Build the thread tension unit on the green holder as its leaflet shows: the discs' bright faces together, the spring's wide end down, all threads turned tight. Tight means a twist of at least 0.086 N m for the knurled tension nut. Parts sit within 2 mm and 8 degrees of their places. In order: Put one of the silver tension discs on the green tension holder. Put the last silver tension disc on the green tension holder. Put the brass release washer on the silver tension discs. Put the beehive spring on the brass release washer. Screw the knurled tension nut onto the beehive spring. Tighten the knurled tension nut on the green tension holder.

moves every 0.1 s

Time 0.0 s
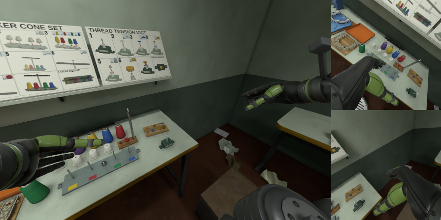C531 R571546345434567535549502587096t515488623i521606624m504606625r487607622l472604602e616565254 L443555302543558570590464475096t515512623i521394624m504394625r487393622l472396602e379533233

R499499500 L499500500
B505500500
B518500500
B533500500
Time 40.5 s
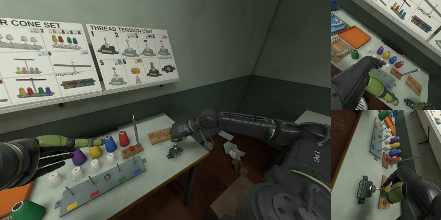C531 R509610358493591542400497491002t515533624i516558626m507544569r490541562l478540556e604561309 L443555302542558570590464475096t515512623i521394624m504394625r487393622l472396602e379532232

hold
hold
R499499500
R500500500
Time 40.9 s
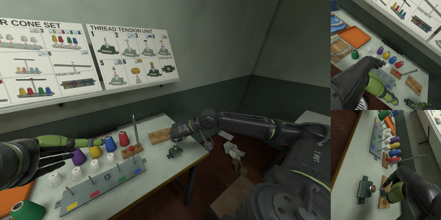C531 R509610358493591542400497491003t516533624i516558626m507544569r490541562l478540556e603561309 L443555302542558570590464475096t515512623i521394624m504394625r487393622l472396602e379532232

R500502500
R500503499
R499503499
R499504499
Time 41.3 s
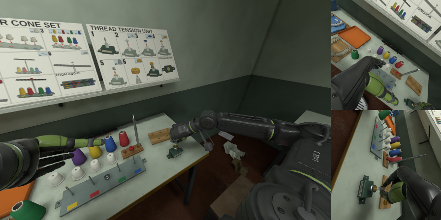C531 R509612358493591542400497491003t516533624i516558626m507544569r490541562l478540556e603561309 L443555302542558570590464475096t515512623i521394624m504394625r487393622l472396602e379532232

R499506499
R500507499
R500507499
R500507499
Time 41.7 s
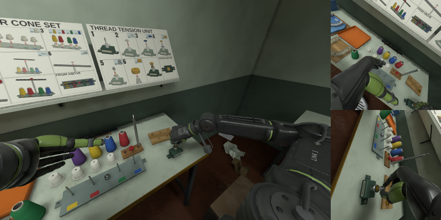C531 R509615358493591542400497491003t516533624i516558626m507544569r490541562l478540556e603561309 L443555302542558570590464475096t515512623i521394624m504394625r487393622l472396602e379532232

R499505499
R499504499t500503499i501496499
Rt500501500i500499500
Rt500499500i500501500
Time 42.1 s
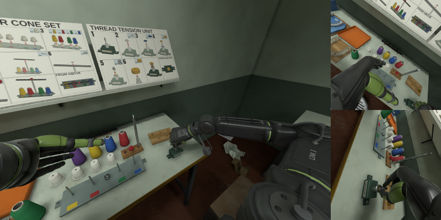C531 R509618358493591542400497491003t516533624i516558626m507544569r490541562l478540556e603561309 L443555302542558570590464475096t515512623i521394624m504394625r487393622l472396602e379532232

Rt500497500i499503500
Rt500495500i499505500
Rt500493500i499509500m500500502r500500502l500500501
R500499499t500497500i500507500m500499503l500499502
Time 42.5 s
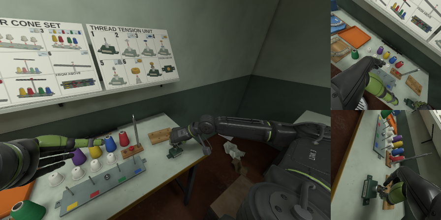C531 R509618358493591542400497491011t515528625i515563626m507544570r490541562l478540556e603561309 L443555302543558570590464475096t515512623i521394624m504394625r487393622l472396602e379532232

Ri500504500m500499503r500499503l501499503
Rm499500502r500500502
Rm499500502r500500502
hold
Rm500500501
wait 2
